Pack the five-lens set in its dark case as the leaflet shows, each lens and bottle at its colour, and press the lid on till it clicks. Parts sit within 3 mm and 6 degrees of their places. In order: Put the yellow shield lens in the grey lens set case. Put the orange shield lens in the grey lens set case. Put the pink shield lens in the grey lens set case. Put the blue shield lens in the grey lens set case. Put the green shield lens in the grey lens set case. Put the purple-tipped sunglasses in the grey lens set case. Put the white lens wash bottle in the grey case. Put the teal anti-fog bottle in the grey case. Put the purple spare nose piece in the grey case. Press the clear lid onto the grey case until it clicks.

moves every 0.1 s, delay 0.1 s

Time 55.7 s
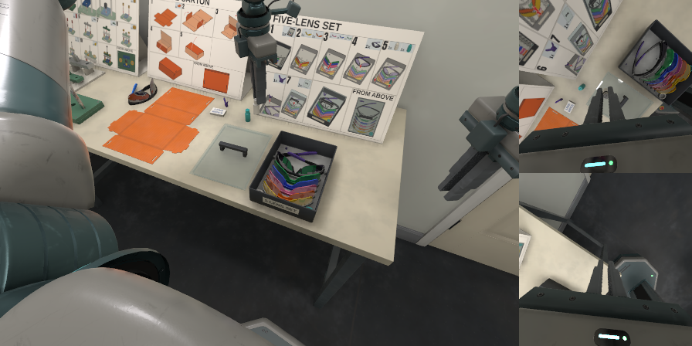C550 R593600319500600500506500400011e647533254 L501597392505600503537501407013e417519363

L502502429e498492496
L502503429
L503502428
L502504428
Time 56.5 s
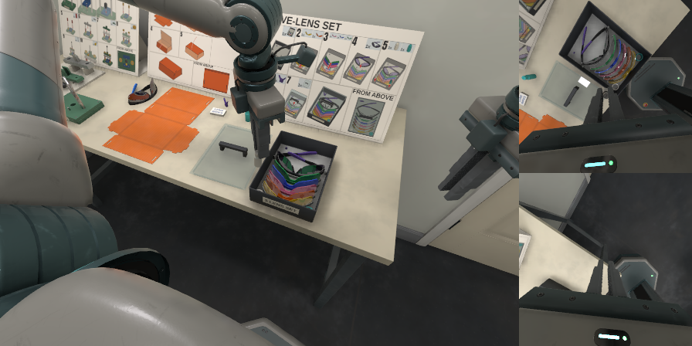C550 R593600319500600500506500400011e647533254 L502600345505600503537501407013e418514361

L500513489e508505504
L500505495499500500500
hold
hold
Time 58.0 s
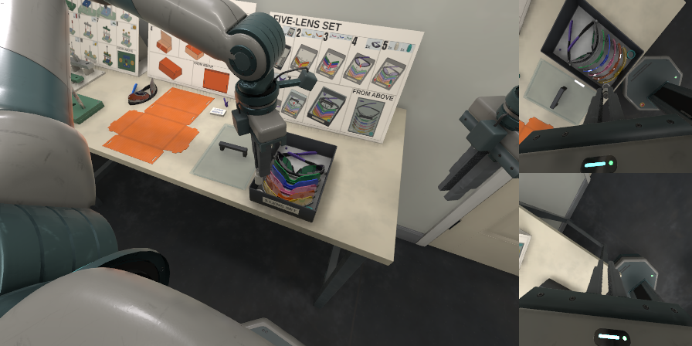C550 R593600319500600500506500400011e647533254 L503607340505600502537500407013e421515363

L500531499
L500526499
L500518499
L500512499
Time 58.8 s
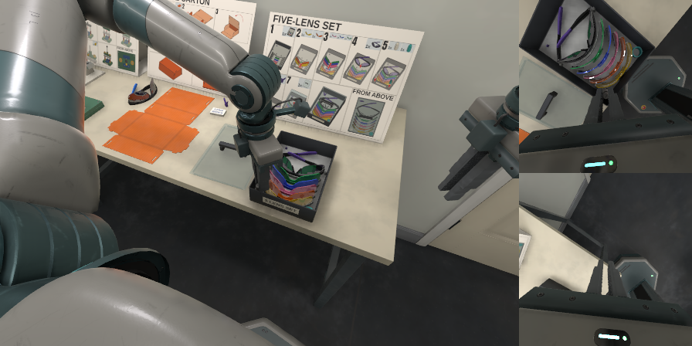C550 R593600319500600500506500400011e647533254 L502620339506600501537499407013e424524366

hold
hold
L500499499500500500510
L500499499500500500504
hold
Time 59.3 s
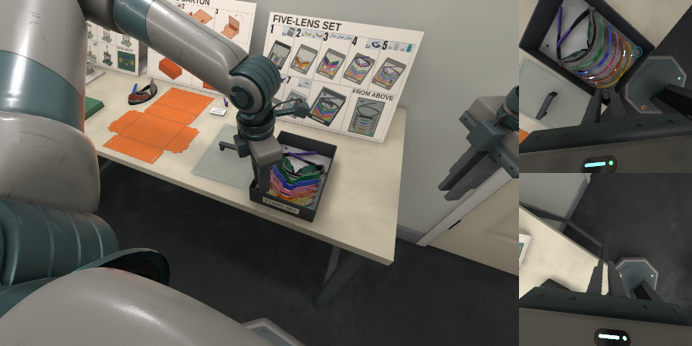C550 R593600319500600500506500400011e647533254 L502620339506600501537499407019e424524366

hold
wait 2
L500492499
L500479500e498486495
L499467506500501500500
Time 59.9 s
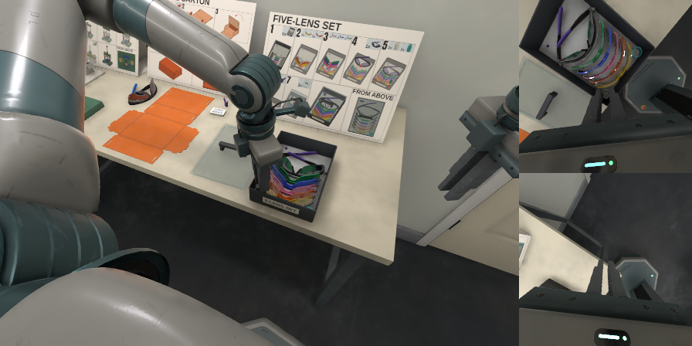C550 R593600319500600500506500400011e647533254 L503619339506600501537498407017e423524366

L497462517500504501500
L494469533500508502504
L491482549500512502500
L489493560500515503500
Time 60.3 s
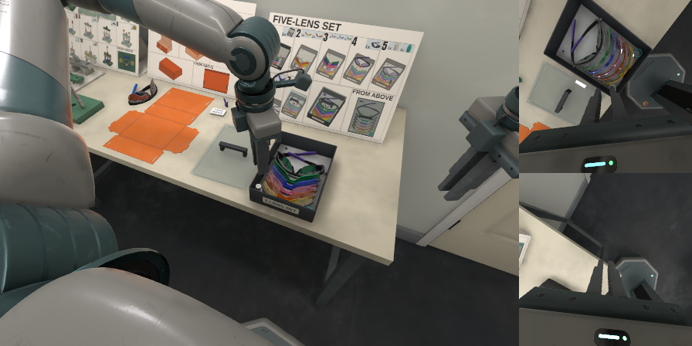C550 R593600319500600500506500400011e647533254 L502608347505600500531499405021e419519363

L488500565501516503500e489510499
L488502566501517503504e495509501
L488502566502517503500e499507502
L488502566502517503500
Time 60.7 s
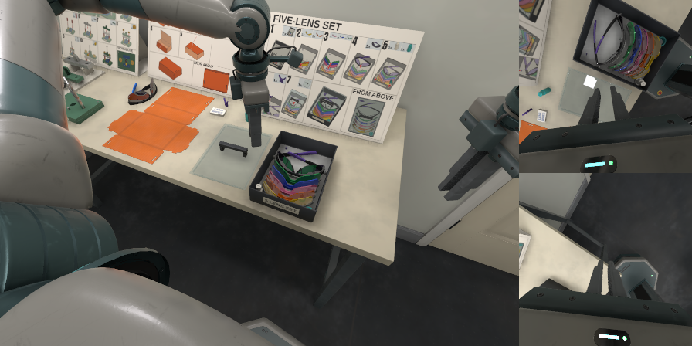C550 R593600319500600500506500400011e647533254 L498608369502600499513499401025e414522362

L488502567502516503500
L488502567501516503505
L488502567501516503500
L488503566502517503500e520507509
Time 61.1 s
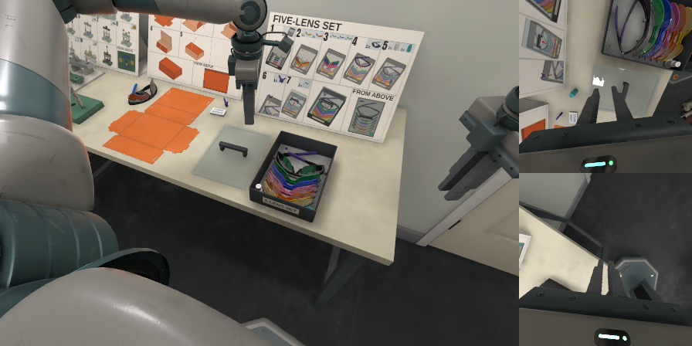C550 R593600319500600500506500400011e647533254 L494609392499600499493499400030e415525363

L489505565502517503500e523507509
L490509555502516502500e522508509
L493517538502513502500
L496518521502509502503
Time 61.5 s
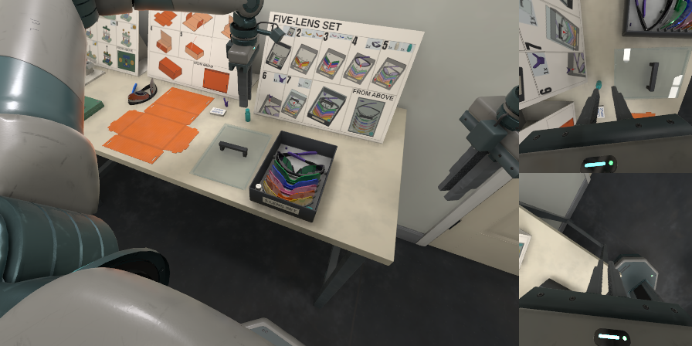C550 R593600319500600500506500400011e647533253 L490611412496600500474499403030e421527366

L499513508
hold
L501500499501501500500
hold
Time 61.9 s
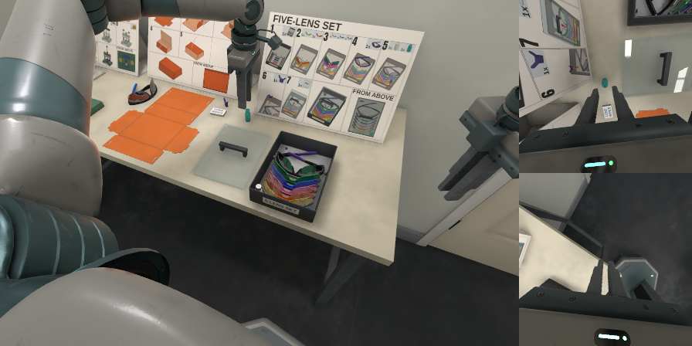C550 R593600319500600500506500400011e647533253 L489615416495600501469500405033e424530367

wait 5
L500498498
hold
hold
hold
L500505499
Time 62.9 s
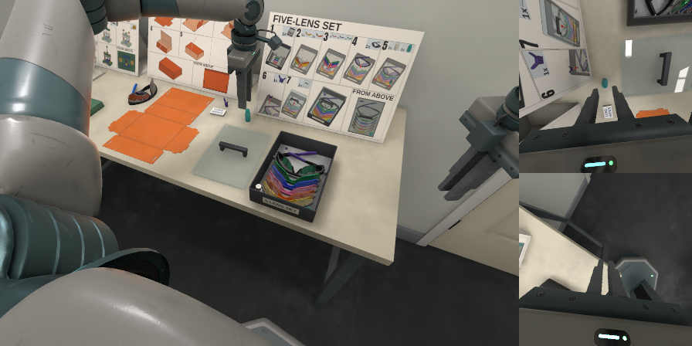C550 R593600319500600500506500400011e647533253 L489615416495600501468500405033e424530367

L499512499
L499517499
L499516499
L499511499
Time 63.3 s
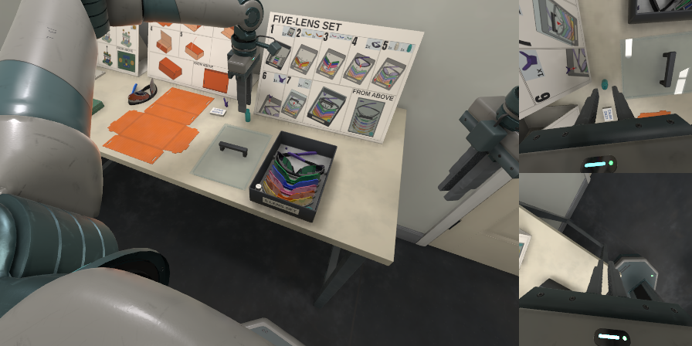C550 R593600319500600500506500400011e647533253 L489619416495600501468500405033e424532368

hold
hold
hold
L500498499501500500467
hold
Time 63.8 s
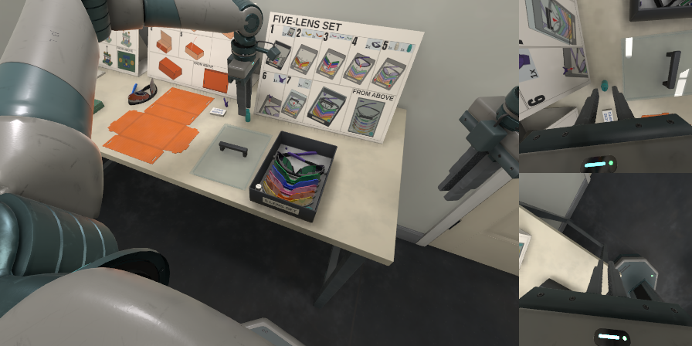C550 R593600319500600500506500400011e647533253 L489622416495600501468500405033e424533368

hold
hold
L501496499
L501485499
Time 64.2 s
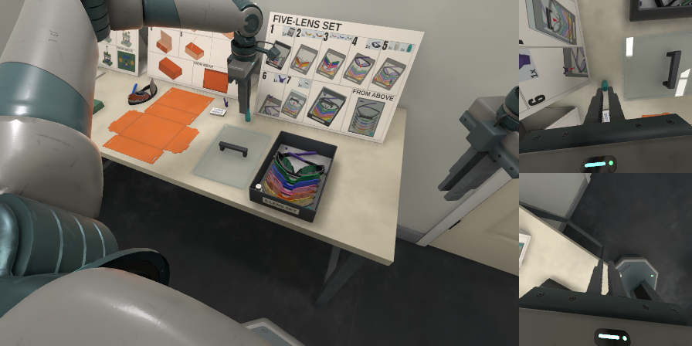C550 R593600319500600500506500400011e647533253 L489622416495600502468501405013e423533368

L501469498e503486498
L500451498e501479496
L502440494500501500500e501474494
L508445481499505500500e500476494
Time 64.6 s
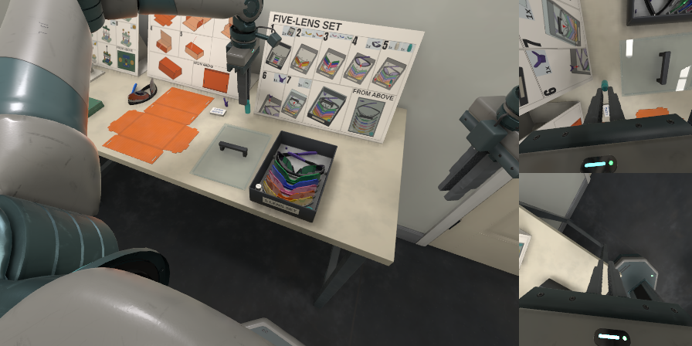C550 R593600319500600500506500400011e647533253 L489611416495600502468501405013e423529367

L516458464499509500500e500479494
L523477448500513501500
L527490439500516501500
L528498435499517501500
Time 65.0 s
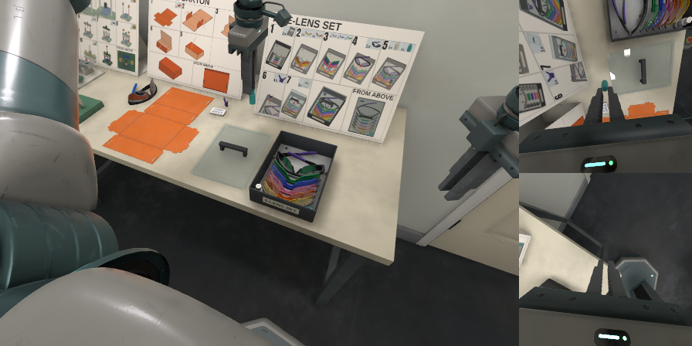C550 R593600319500600500506500400011e647533254 L495598404495600503458501409013e421521365

L529501434499517500500e510493501
L529501434499517500500e515491502
L529501434499517500500e519490502
L530501434499518500500e524490503
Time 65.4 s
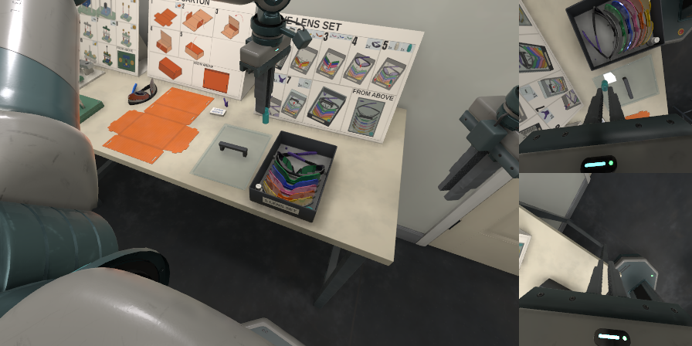C550 R593600319500600500506500400011e647533254 L503598385495600504443501418013e424518364

L530502434499518500500e528491504
L530502433499518499500e533491504
L530502433499517499500e538490503
L529502433499517500500
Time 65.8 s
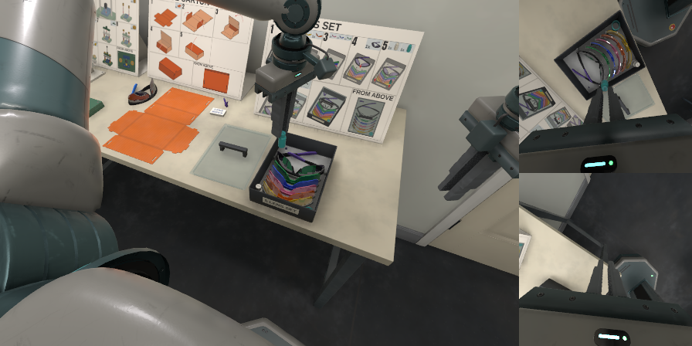C550 R593600319500600500506500400011e647533254 L513599363496600505427501432013e432515365

L530502434499517500500
L529503434499518500500
L528506437498517500500e553494499
L521513452499516500500e544500500
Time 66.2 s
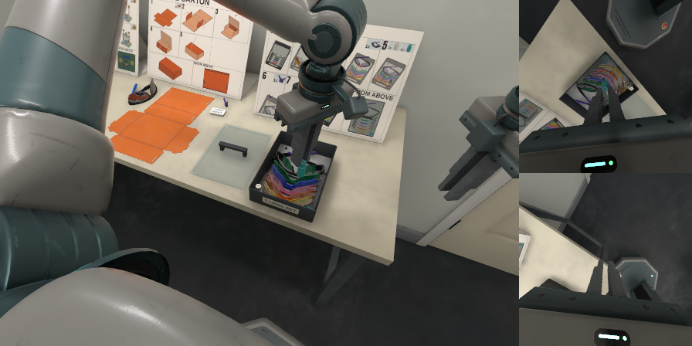C550 R593600319500600500506500400011e646533254 L524600339497600506413501450013e448511366

L513519469499512500500e531507502
L506517485499508499500e516510503
hold
hold
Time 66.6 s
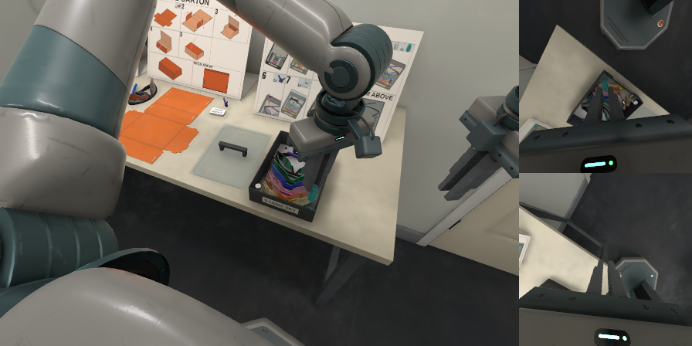C550 R593600319500600500506500400011e646533254 L528605328498600505407500462013e460511365

hold
hold
hold
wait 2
L499500500
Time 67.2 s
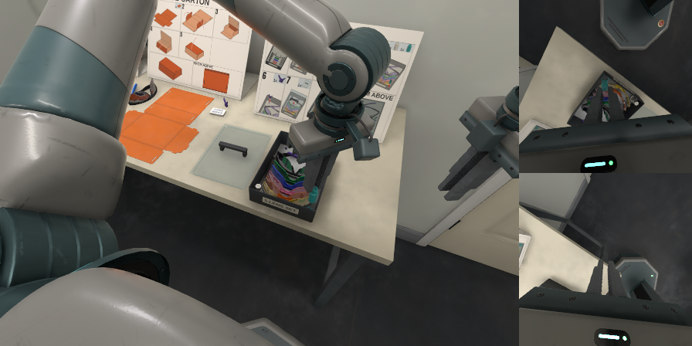C550 R593600319500600500506500400011e646533254 L529606328498600505407500463013e460511366

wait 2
L499509499500500501500
L499519499
L499529499
L499531500500500501500
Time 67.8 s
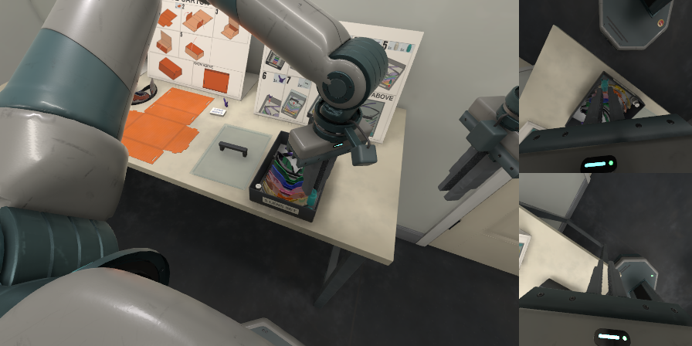C550 R593600319500600500506500400011e646533254 L528610328497600505407499463013e461513366

L499526499
L499518499500500500500
L500512499
L499509499
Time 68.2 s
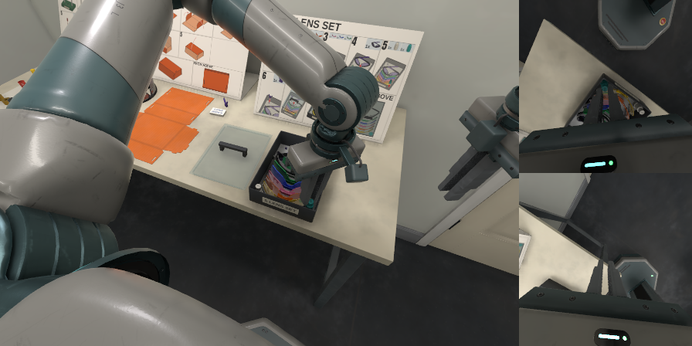C550 R593600319500600500506500400011e646533254 L528618328497600505407499463013e464520368

L499506499
L499503499
hold
hold
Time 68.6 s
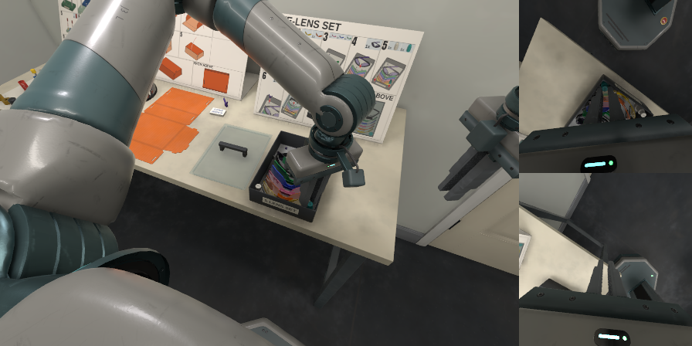C550 R593600319500600500506500400011e646533254 L528620328497600505407499463013e465522369

L500499499500500500510
L500499500500500500504
L499497500
L499485500
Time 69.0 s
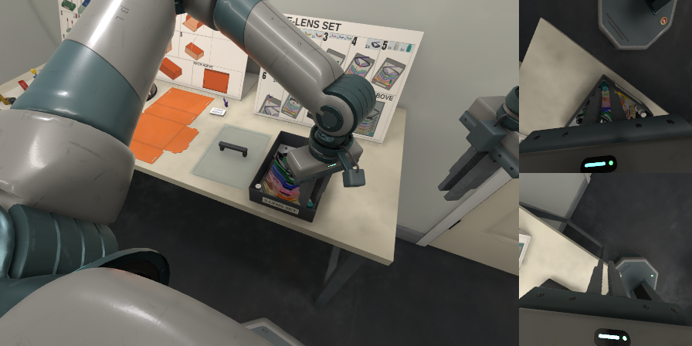C550 R593600319500600500506500400011e646533254 L528620328497600505407499463017e465522369

L498471502e490481495
L492463513500499500500e475478495
L485464527e460483497
L476475544499497499500e446497500
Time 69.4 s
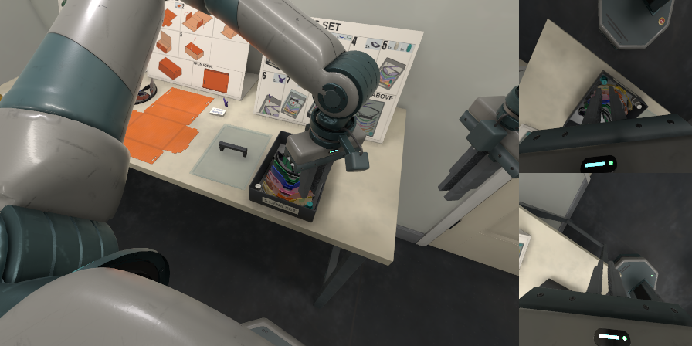C550 R593600319500600500506500400011e646533254 L527612331497600505407499463017e461516367

L470488555499497499500e441508502
L466497561499496499500e441514501
L465501563500496500500e447515499
L465502563500496500500
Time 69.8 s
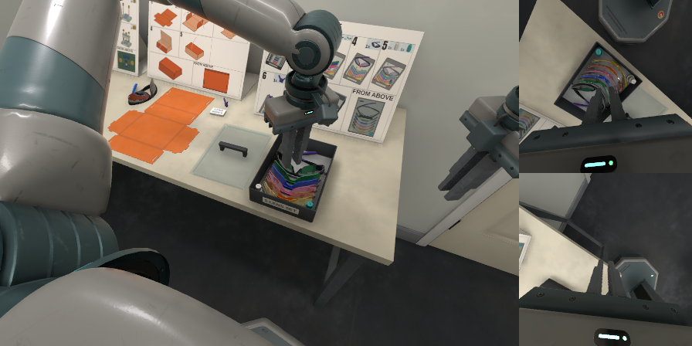C550 R593600319500600500506500400011e647533254 L518607349498600503409499459017e442517367

L466501563500497500500
L465501563500497500500
L465501563500496500500e467514495
L465501563501496500500e473511495
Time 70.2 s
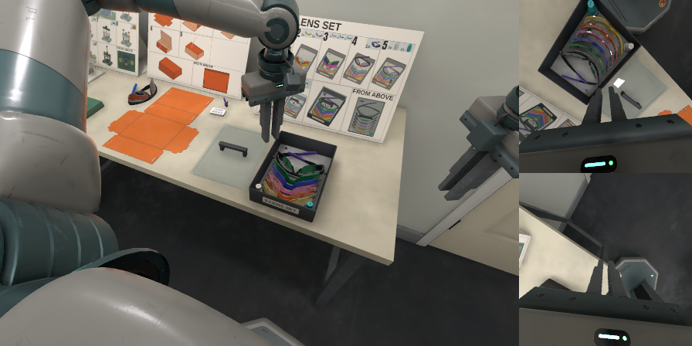C550 R593600319500600500506500400011e647533254 L506608371498600502410499456017e426523366

L466501563501496500500e479510496
L467500563501496499500e483511497
L466501563e489511499
L466501563501496500500e494510500
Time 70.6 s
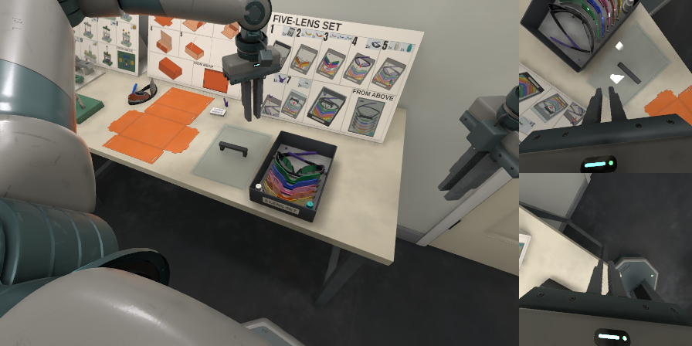C550 R593600319500600500506500400011e647533254 L495609393499600501413500451017e417526364

L466501563501496500500e500508502
L467501563500496500500
L467500564501496500500
L467501563501497500500
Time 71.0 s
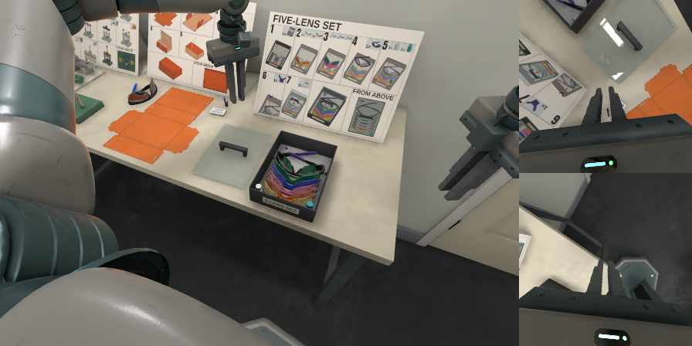C550 R593600319500600500506500400011e647533254 L483609415499600500415499448017e414530364

L469503560501496500500
L476511546e520511508
L486518529501497500500
L494516514
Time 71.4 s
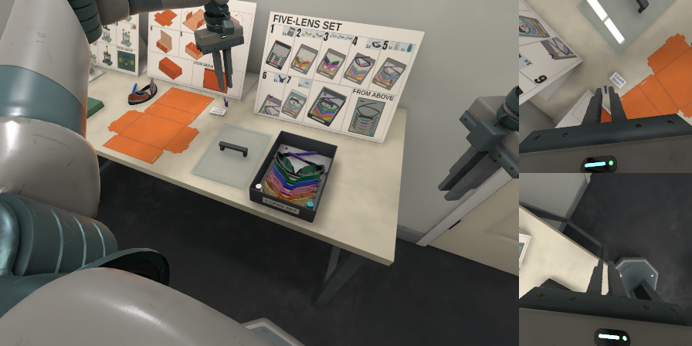C550 R593600319500600500506500400011e647533253 L473612433500600499417499444017e419534367

hold
hold
hold
hold
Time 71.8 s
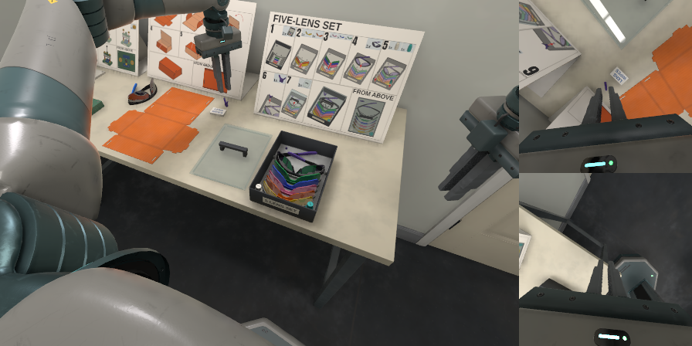C550 R593600319500600500506500400011e647533253 L472615436500600500418500443017e421536368

hold
hold
L502498498
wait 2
L500498498
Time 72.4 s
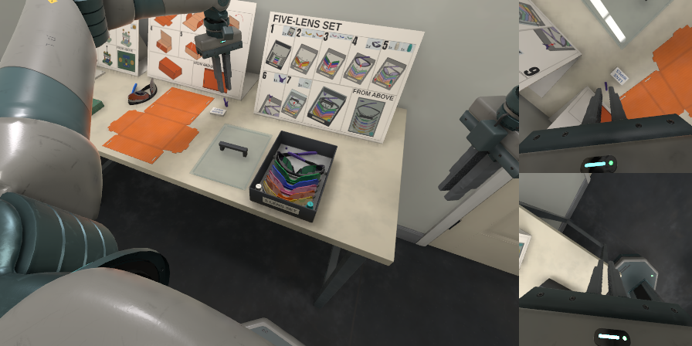C550 R593600319500600500506500400011e647533253 L472615436500600500418500443017e421536368

L500498498
hold
hold
L500507498
L499515497
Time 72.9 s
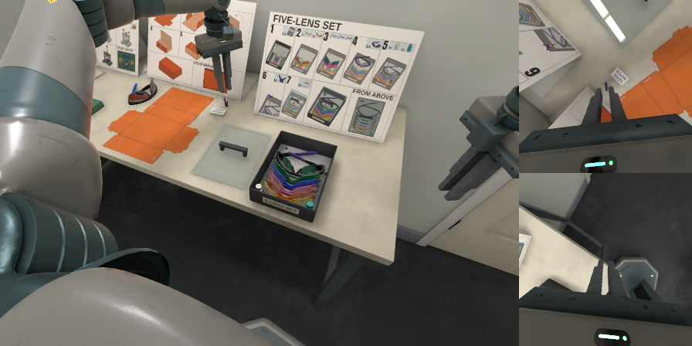C550 R593600319500600500506500400011e647533253 L472615436500600500418500443017e421536368

L499524497
L499527498
L500527498
L500523498
